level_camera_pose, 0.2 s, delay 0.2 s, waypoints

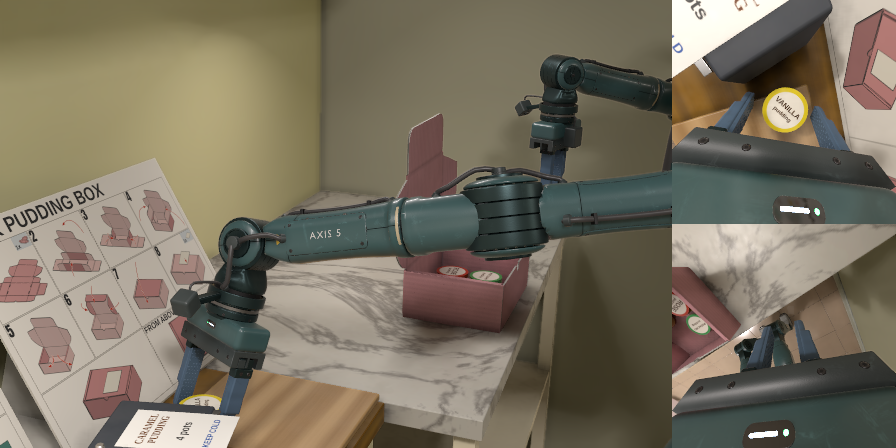R 411 390 1574, -1 100 0, 66 1 75, 30. L -153 514 924, -27 94 -22, -64 -1 77, 80. Base. Camera 549, 0 29 96, 100 -1 0
R603597643499600500566501575030 L462628481473594478436499577080 B500500500

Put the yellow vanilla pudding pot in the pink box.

R603597643499600500565501576030 L462628481473594478436499577073
